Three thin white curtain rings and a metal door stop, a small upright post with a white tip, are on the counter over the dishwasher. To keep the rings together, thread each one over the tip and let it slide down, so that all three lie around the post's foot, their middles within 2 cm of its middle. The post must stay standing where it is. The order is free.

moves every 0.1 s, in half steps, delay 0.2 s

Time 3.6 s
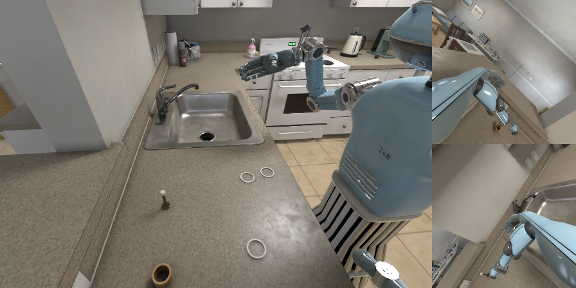C537 R540557446449513415420529552108t516523626i525655627m507655627r489656622l472656603e629605481 L528557265443516581581495558108t516477626i525345627m507345627r489344622l472344603e651584242

hold
Re518488505
Re546470511
Re562456512
Re564450510
Re560448508
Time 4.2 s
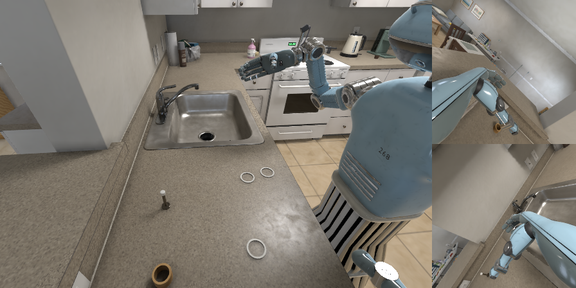C537 R539557446449514415420530552108t516523626i525655627m507655627r489656622l472656603e634602482 L528557265443516581581495558108t516477626i525345627m507345627r489344622l472344603e651584242

Re556446506
Re552440502
Re548438499
Re544438497
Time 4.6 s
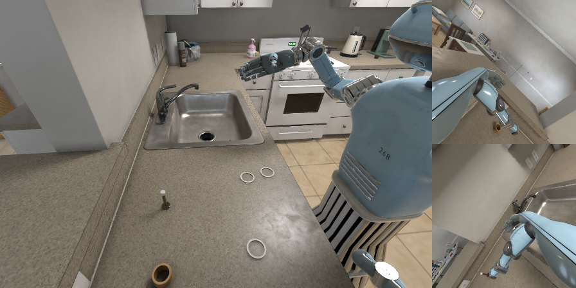C537 R540557446449514415420530552108t516523626i525655627m507655627r489656622l472656603e647590484 L528557265443516581581495558108t516477626i525345627m507345627r489344622l472344603e651584242

Re540438495
Re538438493 Le500498500
Re524450493
hold
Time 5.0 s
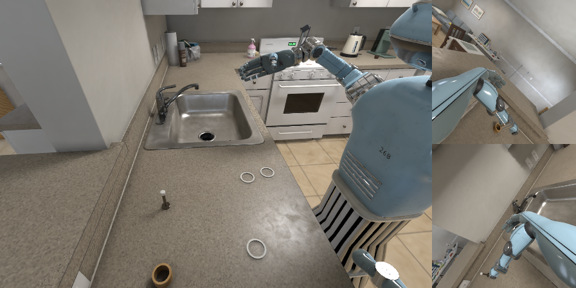C537 R539557446449514415420529552108t516523626i525655627m507655627r489656622l472656603e657576483 L528557265443516581581495558108t516477626i525345627m507345627r489344622l472344603e651584242

hold
hold
hold
hold
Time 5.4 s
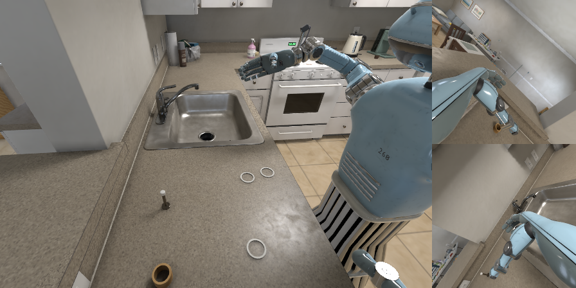C537 R540557446449514415420530552108t516523626i525655627m507655627r489656622l472656603e661570483 L528557265443516581581495558108t516477626i525345627m507345627r489344622l472344603e651584242

Ri499500500m500498500
Ri497500500m499478502r500488503l500497502
Ri494500500m498444492r499453501l502470515
Ri493500500m500429471r500422477l507429508
Ri495500500m502444455r502428450l509415471
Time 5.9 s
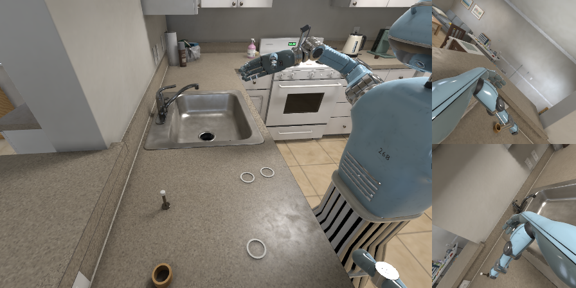C537 R540557446449514415420529552108t516523626i523655627m506639629r489646625l472652606e660570483 L528557265443516581581495558108t516477626i525345627m507345627r489344622l472344603e651584242

Rr502462454l504445448
Rr502489475l501481460
Rt500499500m500498495l500499482
Rt500499499m500499498r500499497l501499494
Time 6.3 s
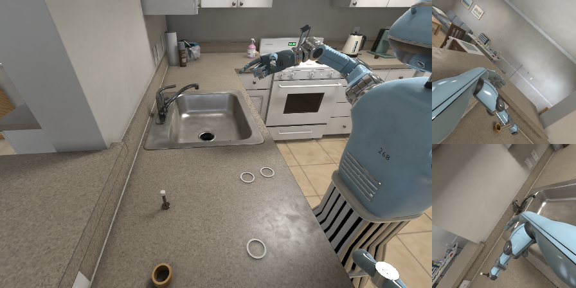C537 R540557446449514415420530552074t516522626i516655627m507570584r490564576l479561574e661570483 L528557265443516581581495558108t516477626i525345627m507345627r489344622l472344603e651584242

Rt500500499l501500496
Rt500501500
Rt500501500i500498500
R500512490504494502500t500506501i500488500l501500499e496520502
R501534474510484506500t500509502i500488500e488552498
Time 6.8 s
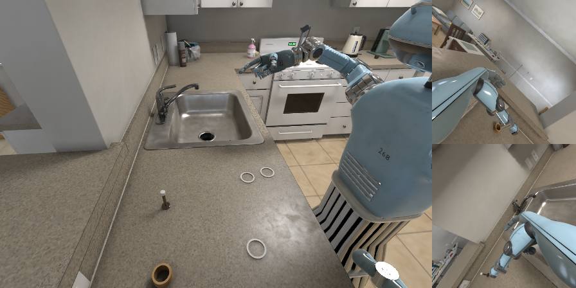C537 R540557446449514415420530552072t516524627i516655627m507569581r490563572l479561564e661570483 L528557265443516581581495558108t516477626i525345627m507345627r489344622l472344603e651584242

R499546462516474508500t500511500i500488500e480572497
R499550458518470509500t500513500i500488500e484562498
R499550460518470509500t500510500i500489500
R499544460518470511500i500495500
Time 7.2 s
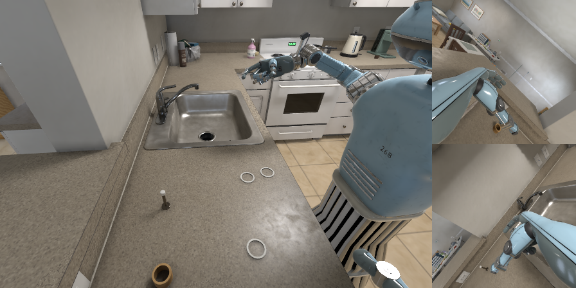C537 R540563441459518411413523545056t516533628i517642627m507569581r490563572l479561563e658580482 L528557265443516581581496558108t516477626i525345627m507345627r489344622l472344603e651583242

R499542464520470511500t500504498i500497500
R499542464520468511500t500504498
R499542464520468511500t500503500 L500500500
R499540464520470511500t500501500
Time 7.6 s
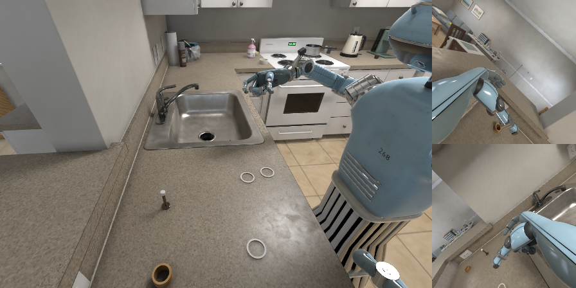C537 R541574432478528407404510526042t516542628i517632627m507569581r490563572l479561563e655588482 L528557265443516581581495558108t516477626i525345627m507345627r489344622l472344603e651584242

R499538466520470509500t500501500i500497500m500499498r500500498l501500498
R499540466520470509500t499500500i499500500m500499500r500501500l501500500
R499540466520470511500t500502500i500498500m500500499r500500499l501500499
R499538464520470511500t500503500i500502500m500500501r500500501l501500501
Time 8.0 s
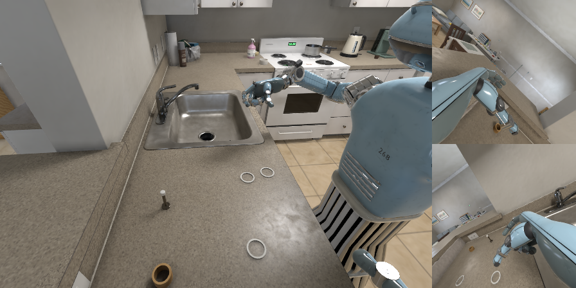C537 R541584424498541409400500502039t516544628i517630627m507569581r490563571l479561563e648595482 L528557265443516581581495558108t516477626i525345627m507345627r489344622l472344603e651584242

R499538464520470511500
R499538464520470511500
R499540462518470509500
R499540460518470509500
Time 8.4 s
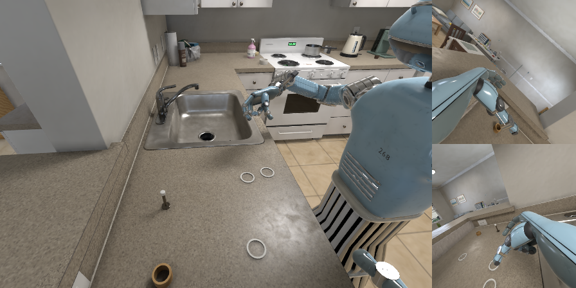C537 R542593416515554417403493478037t517546628i516630627m507569582r491563571l480561563e639600482 L528557265443516581581495558108t516477626i525345627m507345627r489344622l472344603e651584242

R501542460520470511500
R501544460520470511500
R501546458520470511500
R501550456520470511500
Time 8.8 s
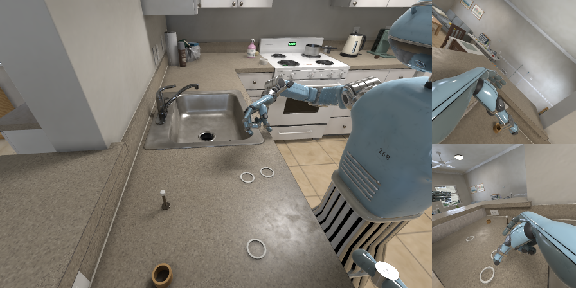C537 R542603408528567431411491455037t517547628i516631627m507569582r491563571l480561563e628601483 L528557265443516581581495558108t516477626i525345627m507345627r489344622l472344603e651584242

R501554458516474510500
R501554464512480508500
R501552478508490504500
R502546490504496502500
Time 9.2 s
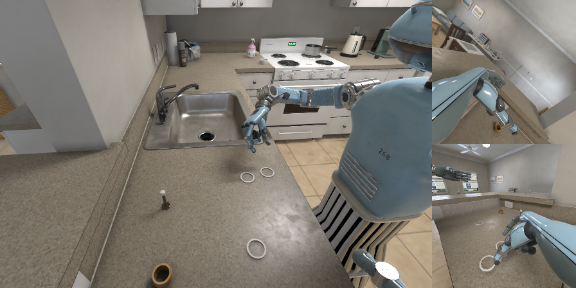C537 R543615399537577448425492435037t517547628i516631627m507569582r491563571l480561563e617603482 L528557265443516581581495558108t516477626i525345627m507345627r489344622l472344603e651584242

R502530496
R500512498
hold
hold
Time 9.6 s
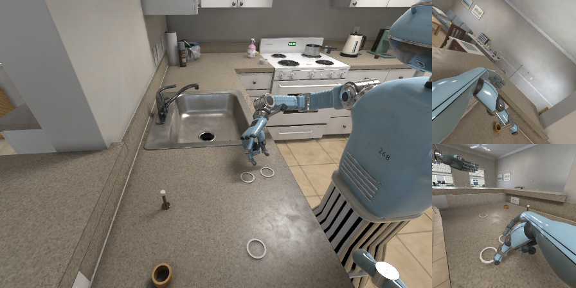C537 R543625396538580453429493430037t517547628i516631627m507569582r491563571l480561563e616607479 L528557265443516581581495558108t516477626i525345627m507345627r489344622l472344603e651584242

R502500500t500501500i500499500
R512512488504498504500t500502500i500497500m500500499r500500499l501500499
R525522477508496508500m500499496r500500497l501500497
R527526473508494508500m500500499r499500500l500500499
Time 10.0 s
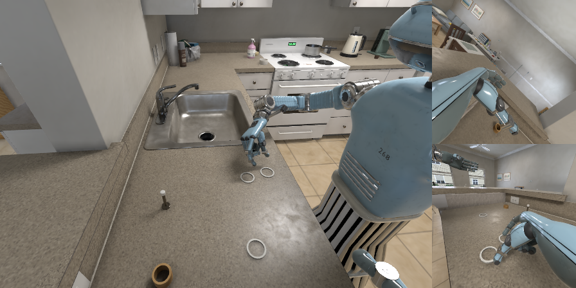C537 R544626395537580454429493430036t517547628i516630627m507569582r491563571l480561563e616607479 L528557265443516581581495558108t516477626i525345627m507345627r489344622l472344603e651584242

R525526477508494506500t499501500m500500501l500500501
R516524484506496506500
R510522490
R506520494l501500500
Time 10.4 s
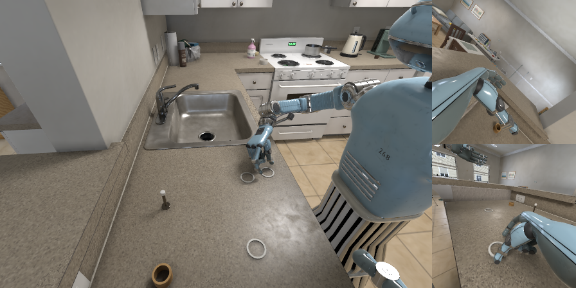C537 R549632390535585460432494427034t516549628i516628627m507570582r490563571l479561563e618608479 L528557265443516581581495558108t516477626i525345627m507345627r489344622l472344603e651584242

R502518498
R500510500
R502510500t499505500i500495500
Rt499505500
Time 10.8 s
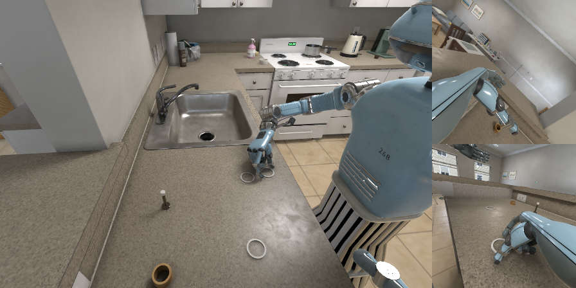C537 R550635389534586461432493427034t517549628i516628627m507570582r490563571l479561563e619610478 L528557265443516581581495558108t516477626i525345627m507345627r489344622l472344603e651584242

Rt499505500i500495500
Rt499505500i500495500
Rt499505500i500495500
Ri500495500
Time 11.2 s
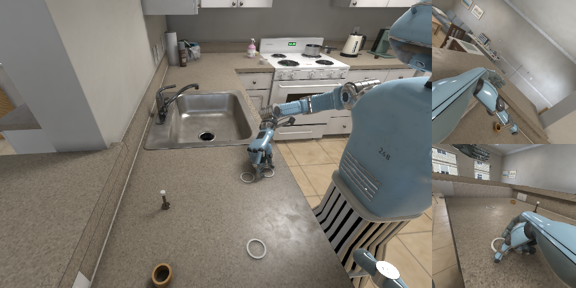C537 R550635390534586462432494427029t517551628i516622627m507570582r490563571l479561563e618609478 L528557265443516581581495558108t516477626i525345627m507345627r489344622l472344603e651584242

Rt499500500i500495500
R500508498i500495500
Ri500495500
Rt498501500i500499500
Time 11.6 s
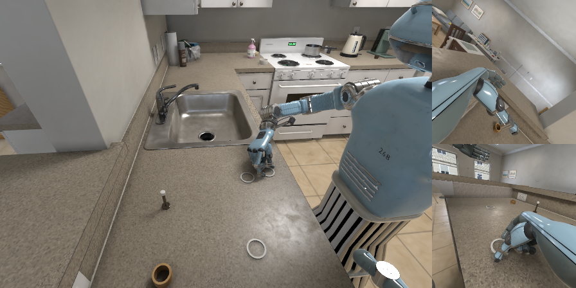C537 R550635390534586462432494427025t518551628i516616627m507570582r490563571l479561563e618609478 L528557265443516581581495558108t516477626i525345627m507345627r489344622l472344603e651584242

Rt498503500i500499500m500499497r500500498l501500498
Rm501499496r500500496l501500496
Rt498504500i500498500m501499496
Rm500499496r500500496l501500497
Rm500499496r500500497l501500497
Rm500499496r500501497l501500497
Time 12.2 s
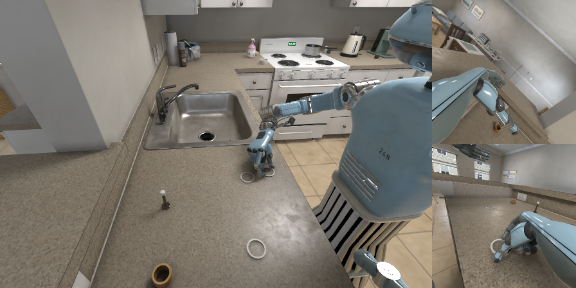C537 R550635390534586462432494426024t518551628i516614627m507569580r490562568l479561560e618610478 L528557265443516581581495558108t516477626i525345627m507345627r489344622l472344603e651584242

Rm501499496
Rr499501498
R500506498m500499496
R500504498
R500502498
R500500500
R500500500i500498500m501499496
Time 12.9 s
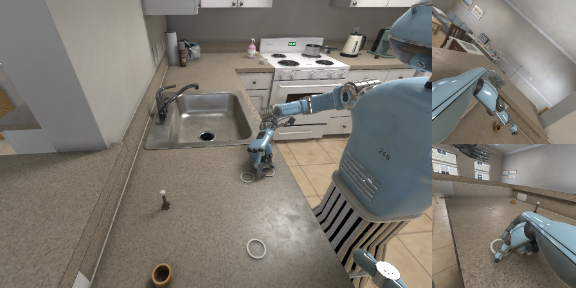C537 R550635389534586462432494426023t518551628i516614627m507568577r490563563l479561556e618610478 L528557265443516581581495558108t516477626i525345627m507345627r489344622l472344603e651584242

R500498500
hold
R500498500
R502496500
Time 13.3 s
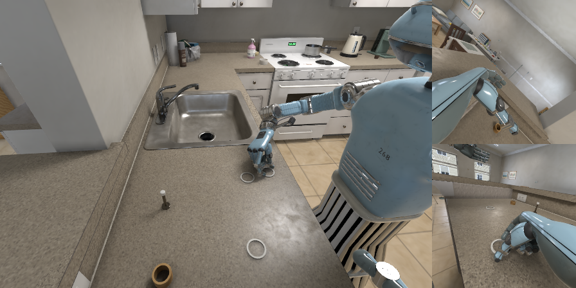C537 R550635389534586461432493427022t517553628i516613627m507568576r490563563l479561556e619610478 L528557265443516581581495558108t516477626i525345627m507345627r489344622l472344603e651584242

R502492500
R500482500t499503500i501497500m501500496
R496472498
R486462494
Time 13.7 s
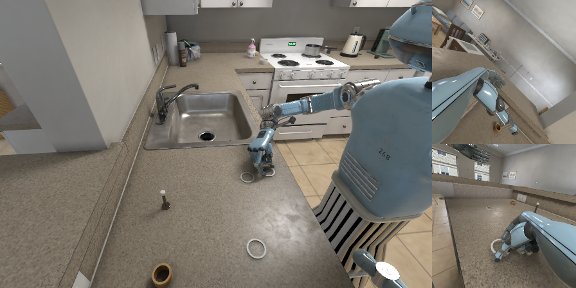C537 R550634389534586461432493427022t517553628i516614627m507568576r490563563l479561556e619609478 L528557265443516581581495558108t516477626i525345627m507345627r489344622l472344603e651584242

R470456489500502500500
R447462480500510500500
R427472472498516500500
R415478465496520498500
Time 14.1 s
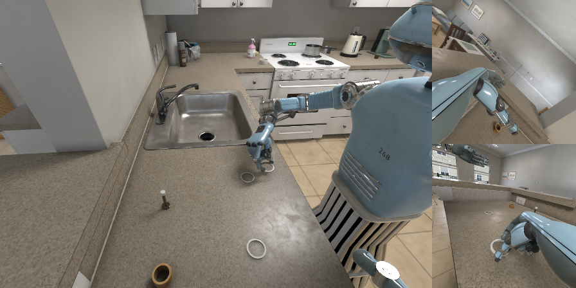C537 R547626388534586461432493427021t517553628i517614628m507569576r490563563l479561556e613607479 L528557265443516581581495558108t516477626i525345627m507345627r489344622l472344603e651584242

R407484463496522498500
R405488463494524500500
R407488463494526500500
R407488463496528500500
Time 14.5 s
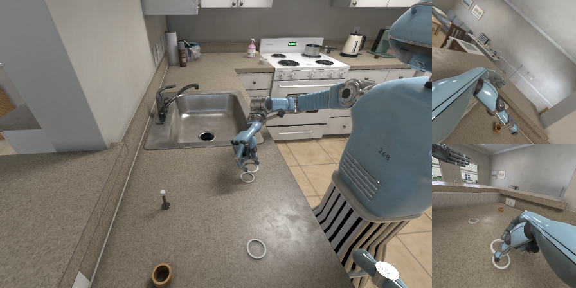C537 R528621380530584455423494437021t517553628i517614628m507569576r490563563l479561556e596608474 L528557265443516581581495558108t516477626i525345627m507345627r489344622l472344603e651584242

R407488463496528500500
R407488463496528500500
R407488463496528500500
R407488463496528500500
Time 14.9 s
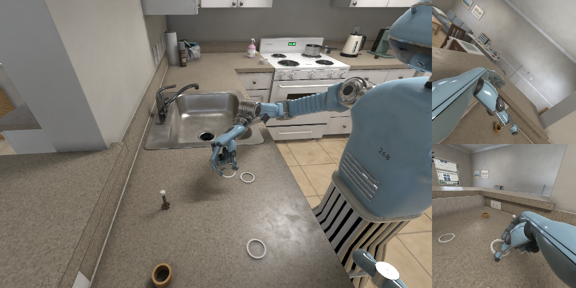C537 R507618372521582447412493453021t517553628i517614628m507569576r490563563l479561556e581611463 L528557265443516581581495558108t516477626i525345627m507345627r489344622l472344603e651584242

R409488463496528500500
R415490463496524500500
R421490466496522500500
R429492472498518500500
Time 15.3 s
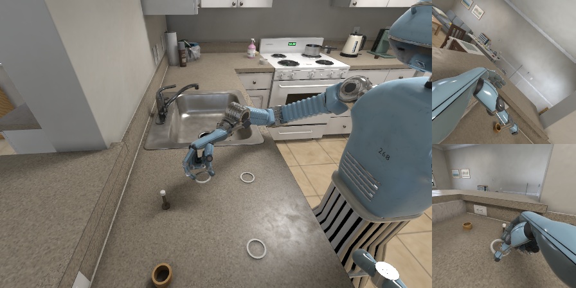C537 R486615363512580441404493472021t517553628i517614628m507569576r490563563l479561556e568612449 L528557265443516581581495558108t516477626i525345627m507345627r489344622l472344603e651584242

R437494474498516502500
R445494476498514502500
R451494479500510500500
R456494483
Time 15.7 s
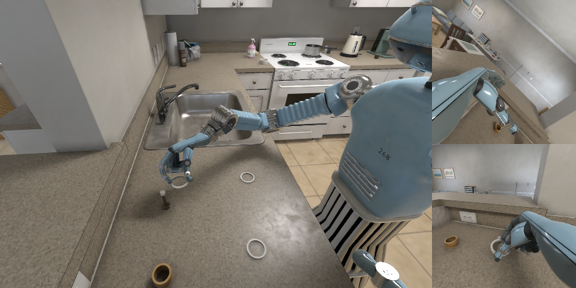C537 R470613356505579438401494485021t517553628i517614628m507569576r490563563l479561556e559609436 L528557265443516581581495558108t516477626i525345627m507345627r489344622l472344603e651584242

R466496487500502502500
R482500493
R494502498
hold
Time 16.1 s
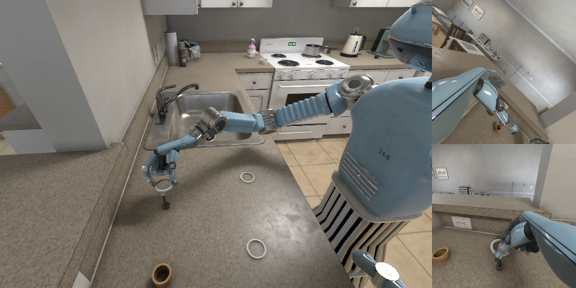C537 R460611352502578438401494489021t517553628i517614628m507569576r490563563l479561556e554605428 L528557264443516581581495558108t516477626i525345627m507345627r489344622l472344603e651584242

hold
R500520500
R500540500
R500554500
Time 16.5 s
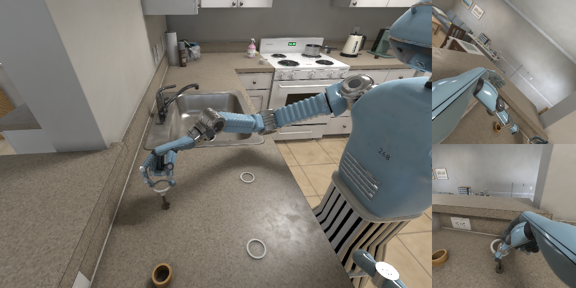C537 R459612352502578438401493489021t517553628i517614628m507569576r490563563l479561556e553605427 L528557265443516581581495558108t516477626i525345627m507345627r489344622l472344603e651584242

R500558500
R500554500
R500550502
R502542500
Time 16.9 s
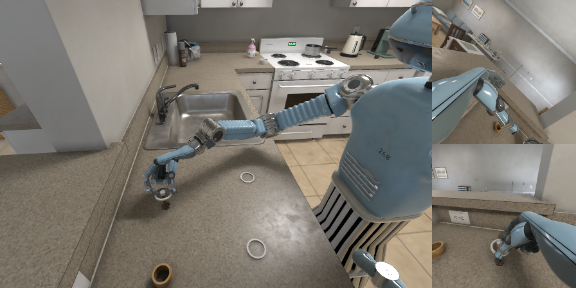C537 R459622352502578438401493489021t517553628i517614628m507569576r490563563l479561556e556609427 L528557265443516581581495558108t516477626i525345627m507345627r489344622l472344603e651584242

R502534500t499502500i500498499m500499498
R500516500t500501500i500499500m500500499l501500500
Rt500499500i500501500m500500499l500501500
Rt500496500i500503500m500500499l500500501
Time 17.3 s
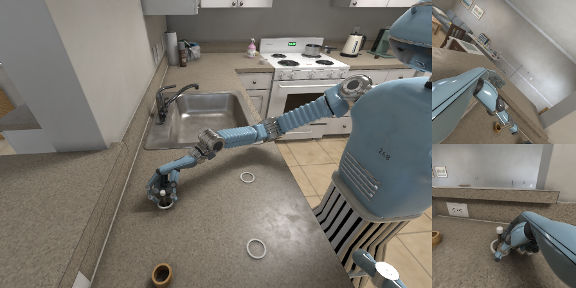C537 R459632352502578438401493489021t517553628i517614628m507569576r490563563l479561556e558613426 L528557265443516581581495558108t516477626i525345627m507345627r489344622l472344603e651584242

Rt499495500i500505500l500499500
Rt499498500i500509500m500500501r500500502l501499501
Rt499502500m501500502r500499504l501500502
Rt499504500m501501503r500500506
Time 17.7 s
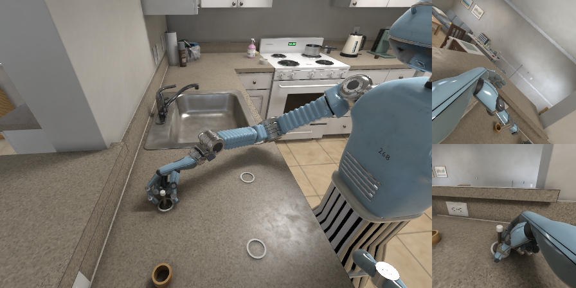C537 R459633352502578438401493489026t518550628i517617628m506569576r490563563l478561556e558613425 L528557265443516581581495558108t516477626i525345627m507345627r489344622l472344603e651584242

Ri500502500r500501505l501500502
Rt498502500m500500502r500500503l501500502
Rm500500502r500501502l501500502
Rl501500502
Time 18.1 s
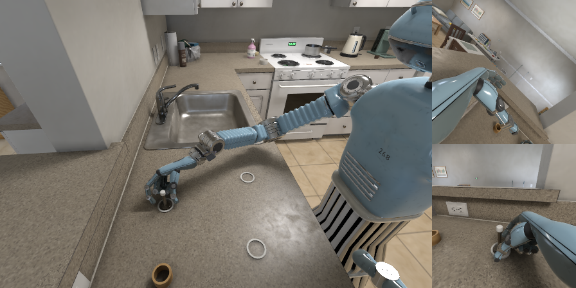C537 R459632352502578438401493489028t518553628i517624628m507570578r490562569l478561559e558613425 L528557265443516581581495558108t516477626i525345627m507345627r489344622l472344603e651584242

hold
R502496500t499496500i500504500r500500501l501500501
R502480500l501500501
R502458502m500500502
R508434504m500500502
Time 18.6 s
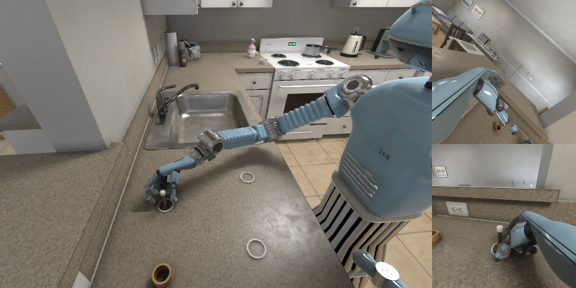C537 R459632352502578438401493489029t517552628i517626628m507570579r491563571l479561562e558613425 L528557265443516581581495558108t516477626i525345627m507345627r489344622l472344603e651584242

R520424511500498500500
R547438523500494500500m500499502
R575460534500488500500
R591484543500484498500e544510577
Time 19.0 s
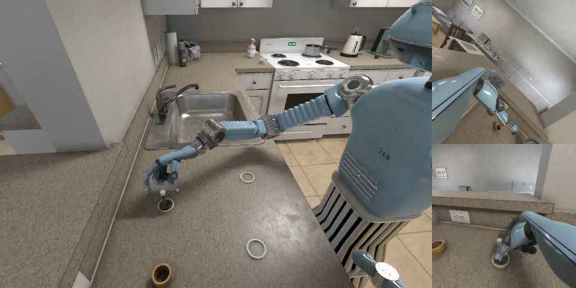C537 R461619353501578438401493489033t517549628i516628628m507570580r491563572l479561562e557610428 L528557264443516581581495558108t516477626i525345627m507345627r489344622l472344603e651584242

R597502545502482498500
R599512545502480498500
R599514545500480498500
R597512545500480498500
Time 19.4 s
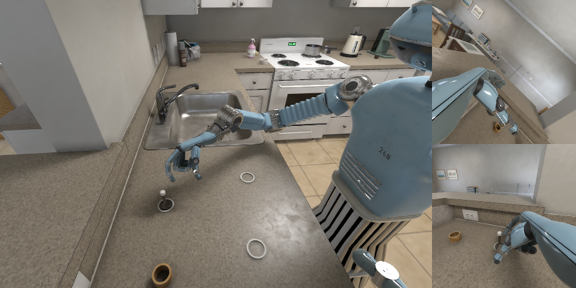C537 R480614362507579439402493480033t517549628i517628628m506569582r491563572l479561562e566612444 L528557265443516581581495558108t516477626i525345627m507345627r489344622l472344603e651584242

R597512545500480498500
R597512545500480498500
R595512543502480500500
R587514539502482498500
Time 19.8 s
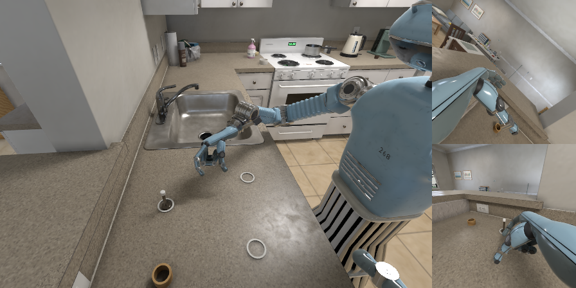C537 R501617372515579441406493467033t517549628i517628628m506569582r491563572l479561562e581614459 L528557265443516581581495558108t516477626i525345627m507345627r489344622l472344603e651584242

R577516534500486498500
R563526528500488498500
R547534521500490498500
R530538513
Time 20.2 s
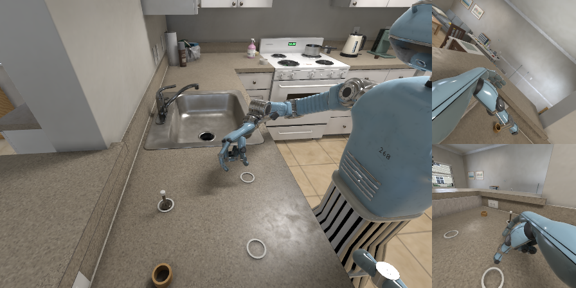C537 R520620381521580444411493456033t517549628i517628628m506569582r491563572l479561562e597611472 L528557265443516581581495558108t516477626i525345627m507345627r489344622l472344603e651584242

R514538506
R504524502
R502508502
hold
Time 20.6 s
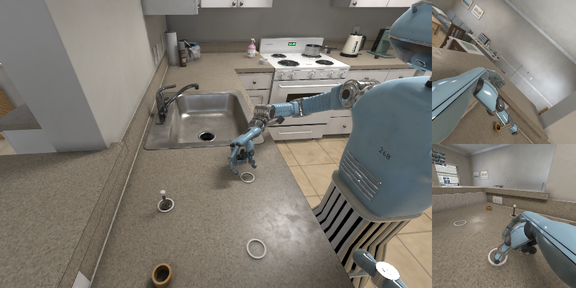C537 R528628384524580445412493452033t517549628i517628628m506569582r491563572l479561562e606612474 L528557265443516581581495558108t516477626i525345627m507345627r489344622l472344603e651584242

R500500500
R500502498502498500500
R506510494508494504500
R512520490512492508500
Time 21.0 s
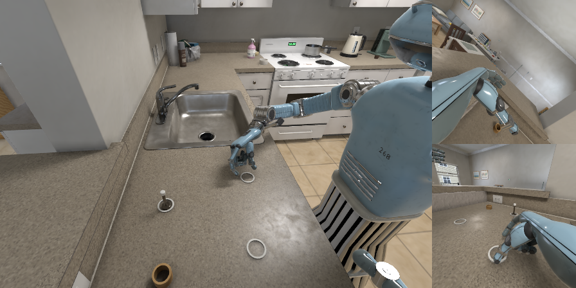C537 R528629384524580445413493452033t517549628i517628628m506569582r491563572l479561562e606612474 L528557265443516581581495558108t516477626i525345627m507345627r489344622l472344603e651584242

R512522490512492508500
R508520494508494504500
R504520498504498502500
R500520500
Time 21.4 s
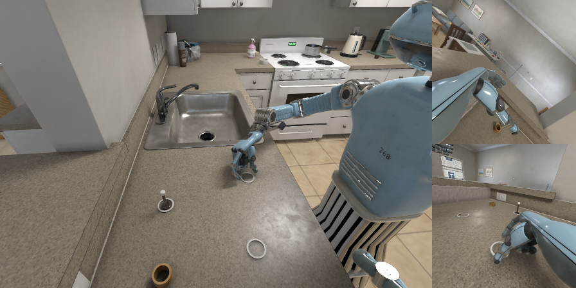C537 R530633383523585452415493447033t517549628i517628628m506569582r491563572l479561562e606612474 L528557265443516581581495558108t516477626i525345627m507345627r489344622l472344603e651584242

hold
R502512500t499504500i500495500
Rt498504500
Rt498505500i500495500
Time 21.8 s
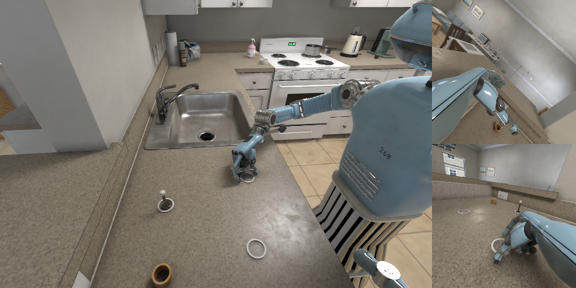C537 R530635382523586454416493446033t518549628i517628628m506569582r491563572l479561562e606613473 L528557265443516581581495558108t516477626i525345627m507345627r489344622l472344603e651584242

Rt498505500i500495500
Ri500495500
Rt498505500i500495500
Ri500495500
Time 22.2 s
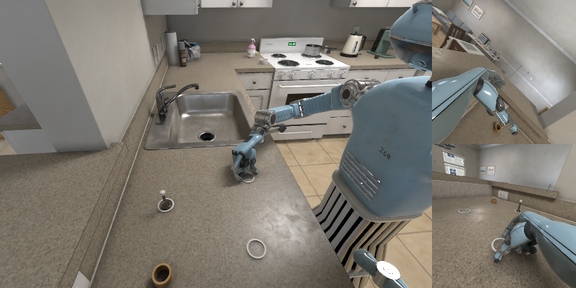C537 R530635383524586454416494446028t518551628i517622628m506569582r491563572l479561562e606612473 L528557265443516581581495558108t516477626i525345627m507345627r489344622l472344603e651584242

Rt498505500i500495500
Rt498501500i499500500 L498500500
Rt498503500i500499500m501500497r500500497l501500499
Rm501499496r500499496l501500497
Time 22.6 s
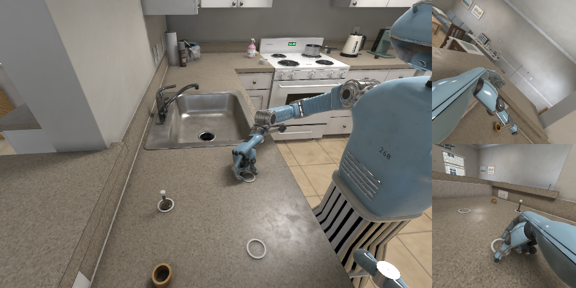C537 R530635383524586454416494446025t518552628i517616628m506569582r491563572l479561562e606612474 L528557265443516581581495558108t516477626i525345627m507345627r489344622l472344603e651584242

Ri501498500m500499496l501500497
Rm500499496r500500496l501500497
Rm500499496r500500496l500500497
Ri500498500m500499496l500500497
